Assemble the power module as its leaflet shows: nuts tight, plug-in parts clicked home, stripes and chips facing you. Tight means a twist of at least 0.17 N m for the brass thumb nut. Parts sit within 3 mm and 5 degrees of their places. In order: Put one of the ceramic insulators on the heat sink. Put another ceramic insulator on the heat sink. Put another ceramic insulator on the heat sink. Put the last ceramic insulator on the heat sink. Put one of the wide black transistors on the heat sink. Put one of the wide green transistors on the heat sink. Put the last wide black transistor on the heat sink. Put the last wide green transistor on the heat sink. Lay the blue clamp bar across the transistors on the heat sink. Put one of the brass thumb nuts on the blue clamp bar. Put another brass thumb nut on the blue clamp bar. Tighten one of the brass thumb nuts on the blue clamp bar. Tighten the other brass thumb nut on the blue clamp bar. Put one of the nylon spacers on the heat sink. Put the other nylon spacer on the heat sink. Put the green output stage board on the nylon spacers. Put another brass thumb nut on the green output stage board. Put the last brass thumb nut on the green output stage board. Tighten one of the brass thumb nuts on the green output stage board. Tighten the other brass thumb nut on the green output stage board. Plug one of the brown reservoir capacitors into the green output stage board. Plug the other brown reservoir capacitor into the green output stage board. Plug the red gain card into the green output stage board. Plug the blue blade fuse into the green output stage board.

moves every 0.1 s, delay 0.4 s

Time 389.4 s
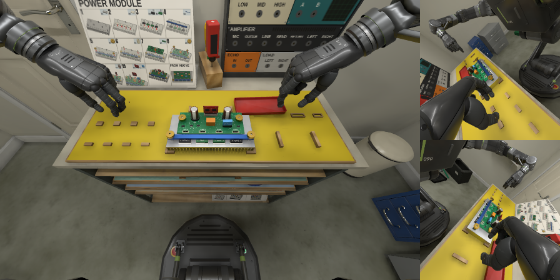C558 R555561318499600501400499500022t515521624i515573626m506543574r490540566l479540560e626530264 L435566317500600500402500517034t515478624i524429625m507429625r490460566l479461560e374533260 E500545

hold
R499501499
hold
hold
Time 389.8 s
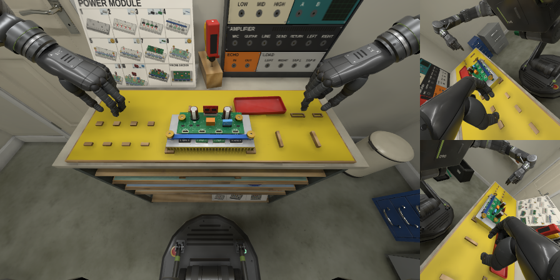C558 R569564317500600501400500500022t515521624i515573626m506543574r490540566l479540560e631533256 L435566317500600500402500517034t515478624i524429625m507429625r490460566l479461560e373533260 E500545

hold
hold
R499499499
hold
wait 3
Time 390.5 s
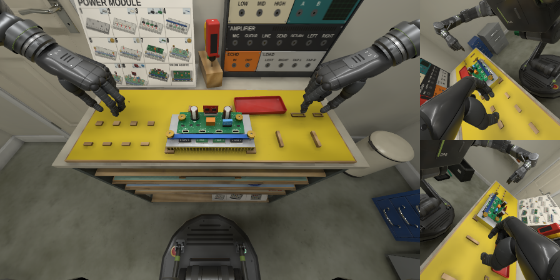C558 R569565317500600501400500499022t515521624i515573626m506543574r490540566l479540560e632534256 L435566317500600500402500517034t515478624i524429625m507429625r490460566l479461560e374533260 E500545

hold
hold
hold
hold
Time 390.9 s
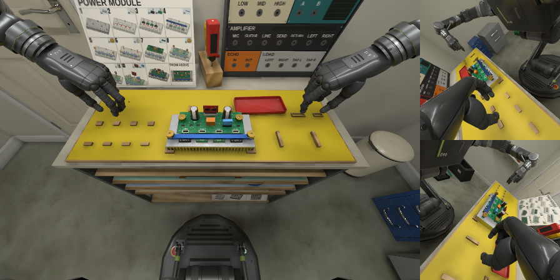C558 R569565317500600501400500500022t515521624i515573626m506543574r490540566l479540560e632534256 L435566317500600500402500517034t515478624i524429625m507429625r490460566l479461560e374533260 E500545

hold
hold
hold
hold
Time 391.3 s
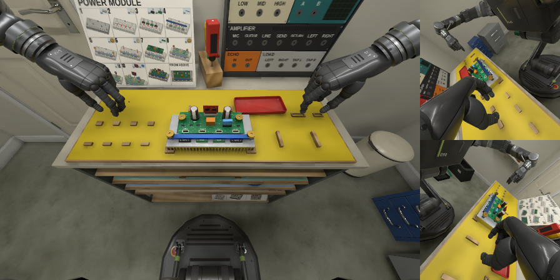C558 R569565317500600501400500499022t515521624i515573626m506543574r490540566l479540560e632534256 L435566317500600500402500517034t515478624i524429625m507429625r490460566l479461560e374533260 E500545

done
